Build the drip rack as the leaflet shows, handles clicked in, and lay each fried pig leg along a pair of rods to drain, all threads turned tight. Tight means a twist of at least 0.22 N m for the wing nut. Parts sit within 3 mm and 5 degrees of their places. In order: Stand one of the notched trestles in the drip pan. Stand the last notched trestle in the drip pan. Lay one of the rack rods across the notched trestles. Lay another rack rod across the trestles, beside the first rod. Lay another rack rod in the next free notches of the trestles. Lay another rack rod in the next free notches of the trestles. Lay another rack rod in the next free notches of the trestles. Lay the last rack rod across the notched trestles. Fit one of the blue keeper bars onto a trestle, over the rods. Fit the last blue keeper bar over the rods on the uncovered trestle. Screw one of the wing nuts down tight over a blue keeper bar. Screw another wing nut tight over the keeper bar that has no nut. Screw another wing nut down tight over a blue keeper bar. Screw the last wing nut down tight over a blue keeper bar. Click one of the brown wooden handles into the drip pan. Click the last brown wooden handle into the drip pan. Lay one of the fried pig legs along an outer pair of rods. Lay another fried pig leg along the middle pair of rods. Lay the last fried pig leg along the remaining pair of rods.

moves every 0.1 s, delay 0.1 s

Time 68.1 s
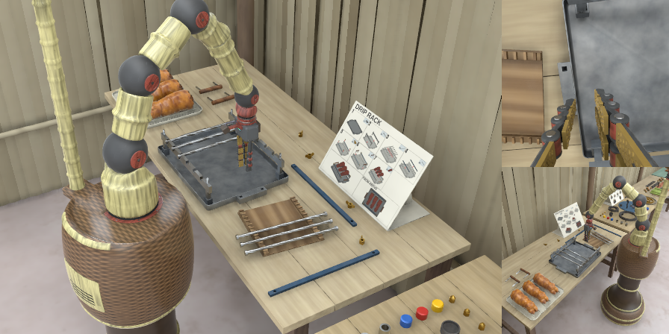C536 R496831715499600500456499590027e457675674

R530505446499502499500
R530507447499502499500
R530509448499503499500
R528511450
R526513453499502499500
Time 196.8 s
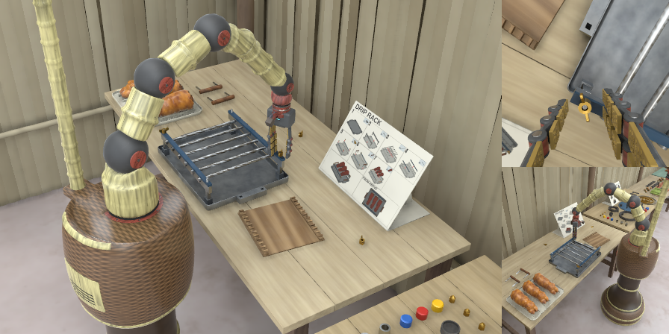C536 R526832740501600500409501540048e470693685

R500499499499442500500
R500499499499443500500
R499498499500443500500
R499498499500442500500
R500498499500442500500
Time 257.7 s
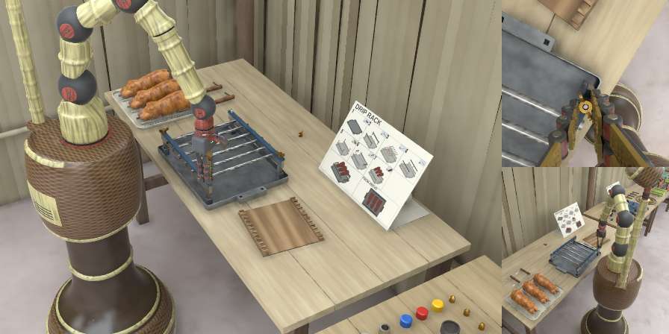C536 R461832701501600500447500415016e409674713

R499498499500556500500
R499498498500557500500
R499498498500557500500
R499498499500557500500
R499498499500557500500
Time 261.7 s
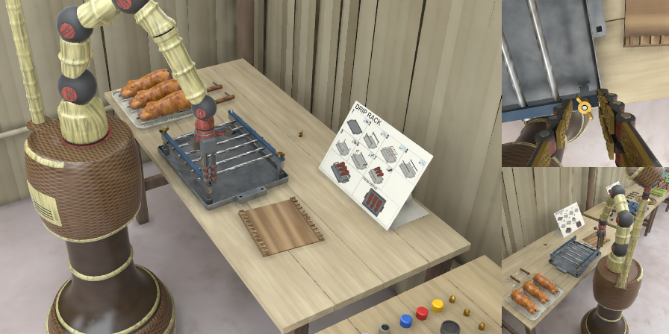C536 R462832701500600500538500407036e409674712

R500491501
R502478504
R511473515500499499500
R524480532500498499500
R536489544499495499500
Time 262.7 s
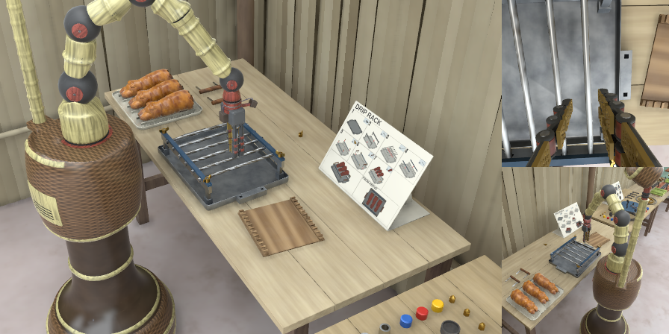C536 R487823732502600498552497415036e415675728

R539501548501490498500
R539502548501490498500
R539504548501490498500
R538505548501489497500
R538505547501489497500
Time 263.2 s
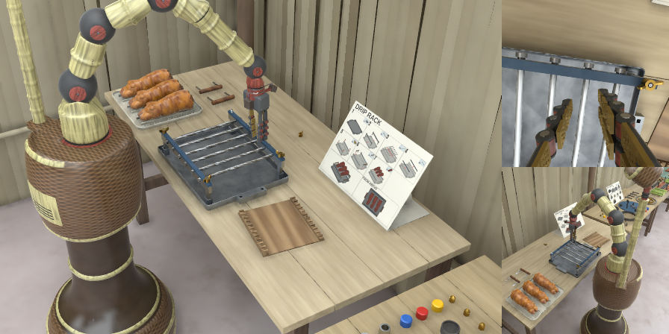C536 R508825759505600499568496427036e427685741

R538506547501490498500
R538507547501490498500
R538509547501489497500
R538511547502489497500
R538513546502490498500
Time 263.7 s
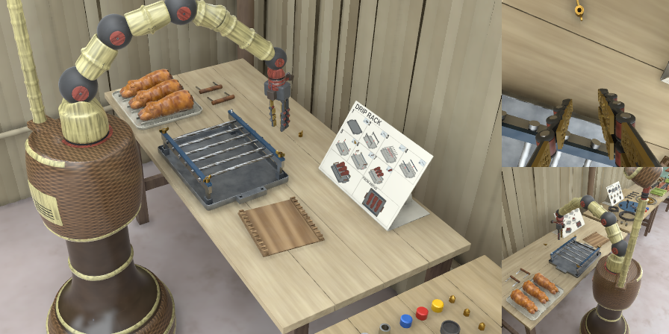C536 R529829786508600501581494442036e439701755

R537515545501490498500
R535518543501491497500
R530521537501493497500
R524523529501495498500
R517523520501497498500
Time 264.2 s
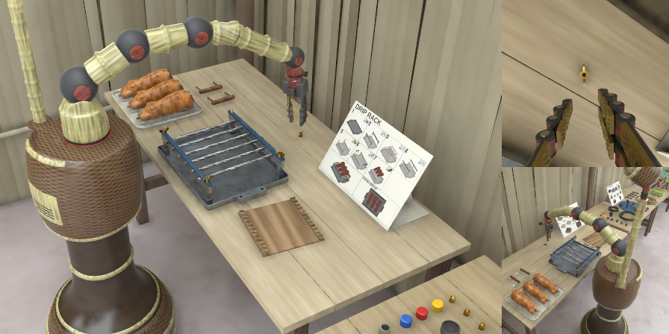C536 R547839810509600503589493455036e451728767

R509521511
R504515504501499499500
hold
hold
hold
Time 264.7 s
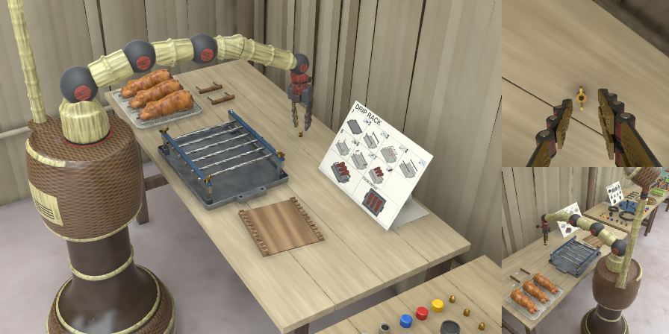C536 R552848815510599504590493457036e454745770

R497499499
hold
hold
R497498499
hold
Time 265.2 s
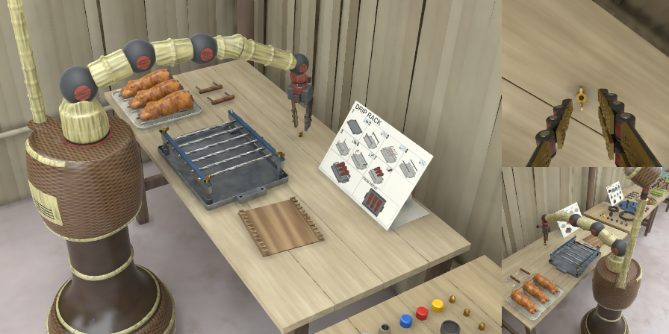C536 R552848815510599504590493457036e454745770

hold
hold
R498510502500501502494
R497521503499501505500
R495527502
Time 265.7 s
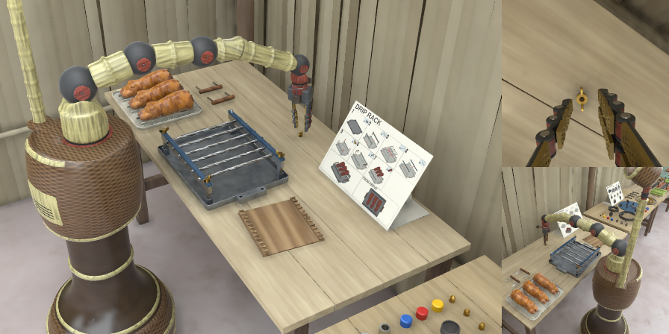C536 R552851815508600504590495456036e455748771

R496521500
R496509499
hold
hold
hold
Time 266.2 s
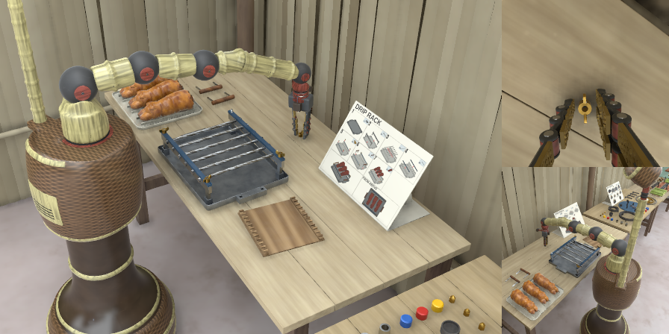C536 R552859816505600503590496456030e456761771

hold
hold
R496499499500500500479
hold
hold
hold
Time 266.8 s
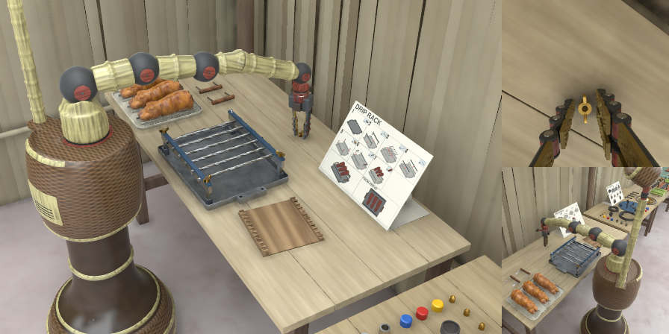C536 R552859816505600503590497456030e456763771

hold
R497498498
hold
hold
hold
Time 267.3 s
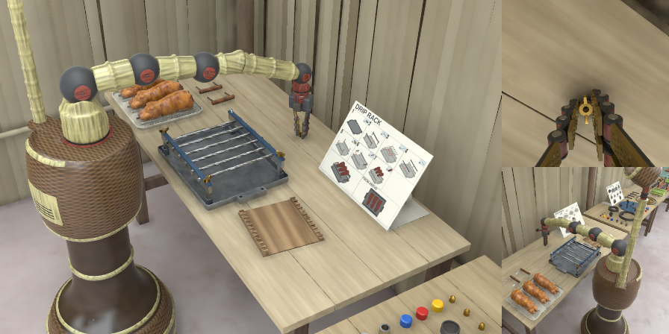C536 R552859816505600503590497456016e456763771

hold
R495489499500498500500
R494473499500495500500
R492463499500488499500
R488463499500479500500
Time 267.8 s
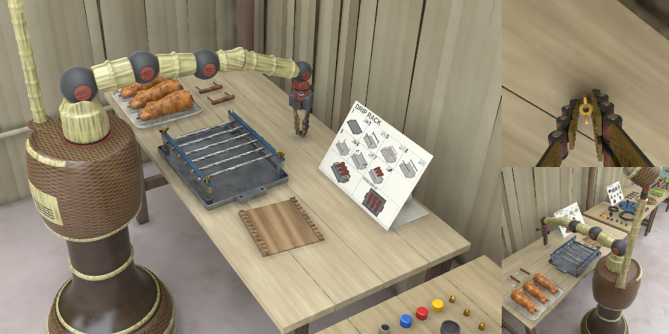C536 R552855816505600503591497460016e456757771

R486472500500473501500
R488479500500472501500
R488483500500472501500
R487484500500472500500
R486484501500471500500
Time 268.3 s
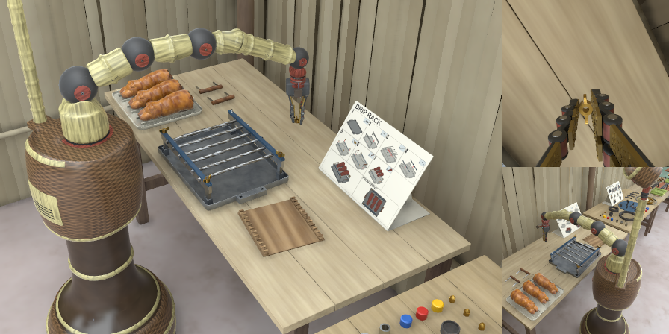C536 R546842816503600505600497506016e453739770

R486484501500471500500
R486486500499472501500
R485487500499472501500
R485487501500472500500
R484487500500472500500
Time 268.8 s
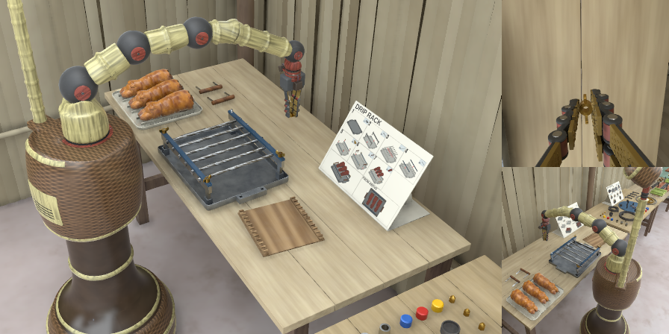C536 R539835816500600505582497557016e450729770

R483487500500471501500
R484488501499471501500
R484490501499472500500
R483491501500472500500
R482490501500472500500
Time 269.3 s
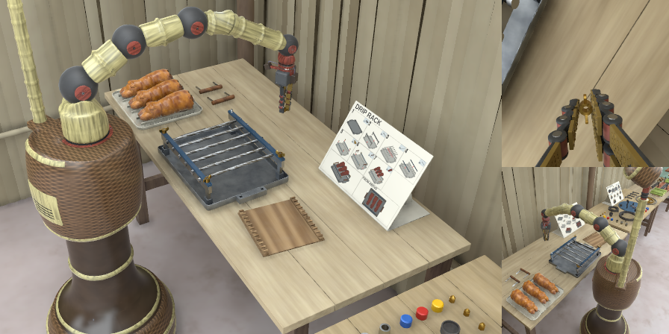C536 R531830817497600503541498591016e446720771

R482490500500472500500
R482491500499471501500
R483491501499471501500
R483492501500472500500
R482492501500472500500
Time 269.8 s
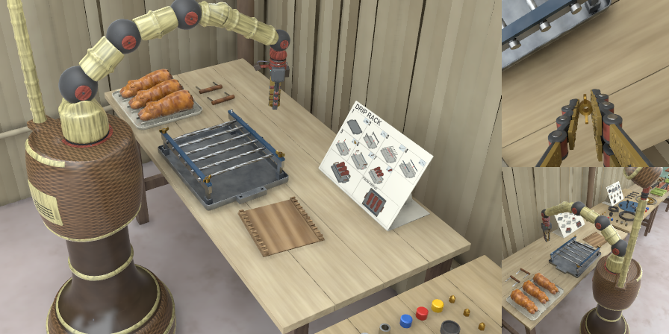C536 R523825817496600501487499599016e441712771

R482492501500472500500
R482492501499472500500
R482494500499471500500
R482494501500471500500
R482493502500472500500
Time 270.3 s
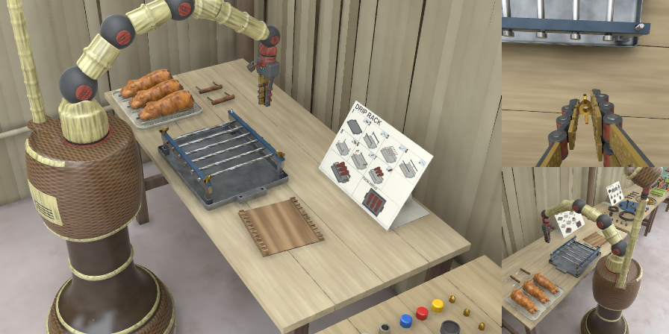C536 R513823817497600498438500578016e435704772

R482494501500472500500
R482495500500472500500
R482494501500472500500
R481494501500472500500
R481496501500472500500
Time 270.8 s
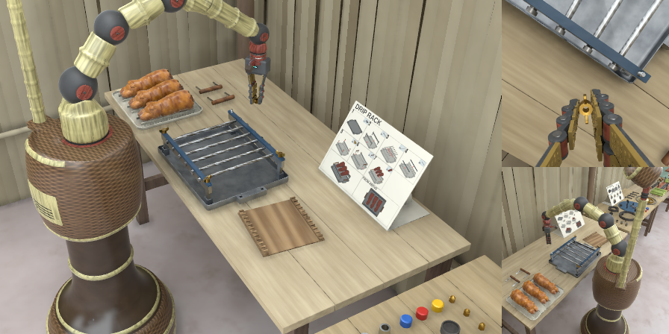C536 R504821818499600497406500535016e429697772

R482496501500472500500
R482496501500472500500
R481496501500471500500
R482496501500471500500
R482497501500472500500
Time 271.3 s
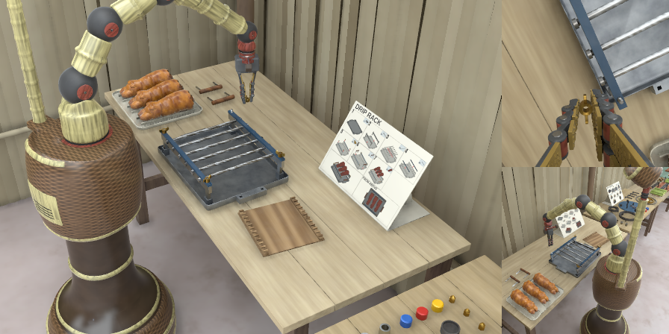C536 R495820819501600496402500481016e423691772

R481498501500472500500
R479499501500472500500
R475500501500472500500
R474503501500477500500
R477507501500485500500
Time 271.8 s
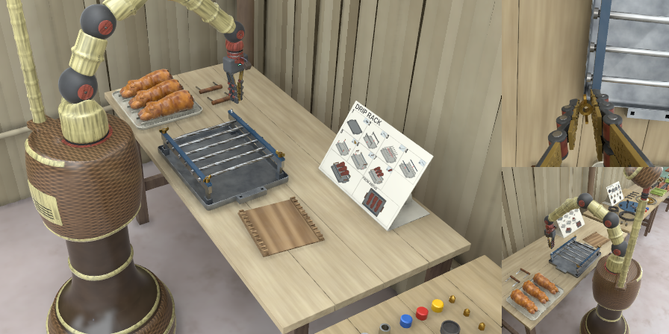C536 R484820819503600497425501434016e416685772

R484507501500493501500
R493503500
Re499506500
R500498498501500500500
hold
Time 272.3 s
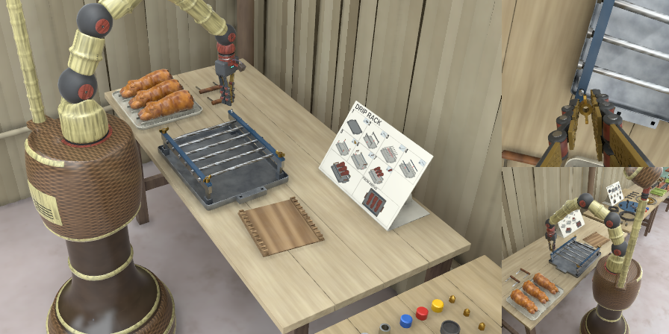C536 R477823820503600497435500424016e413685772

R499498499
R502501500499500500500
R507506499498499500500
R508511499
R504512499
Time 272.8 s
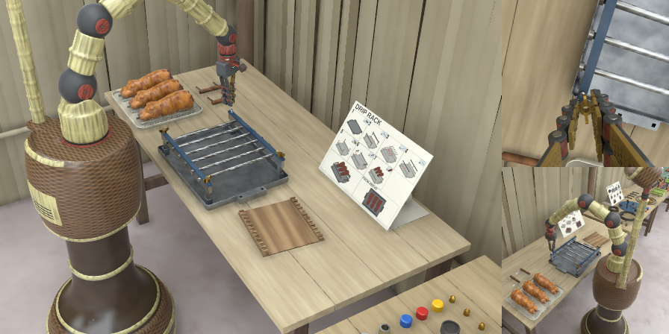C536 R478824820503600497436499423016e414686773

R500509499
R499505498500500499500
R499502499
hold
hold
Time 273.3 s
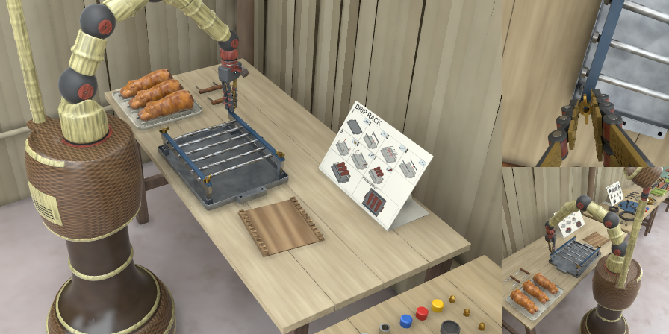C536 R480829819503600496436499423016e416690774

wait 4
R500498499
hold
R500498499
hold
hold
R499500499
R499502499
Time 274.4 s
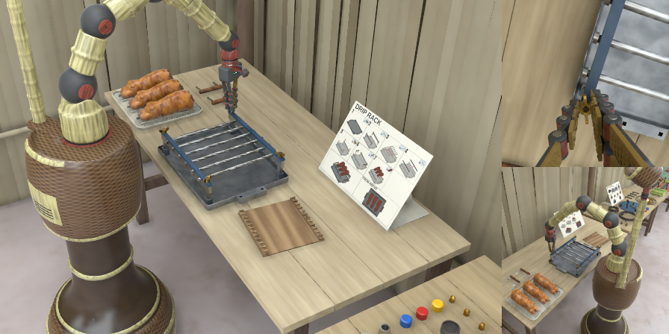C536 R480829820503600496436499423016e417690774

R499505499
R499507499500504500500
R499506499500524500500
R499501499500545500500
R499500498500554500500
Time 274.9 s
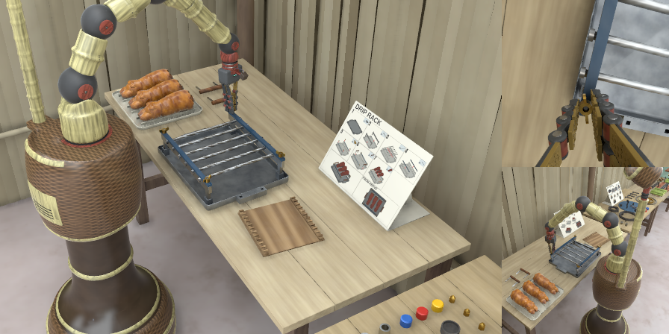C536 R480832820503600496425499434016e418691775

R499500498500556500500
R499500498501557500500
R499500499501557500500
R498499499500557500500
R498499499500557500500
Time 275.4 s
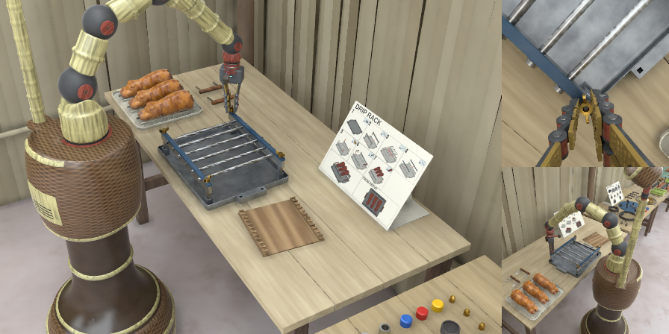C536 R480832819498600497405499531016e419693774

R499499500500556499500
R499499500500556499500
R499499500501556500500
R499499500501556500500
R499499500501556499500
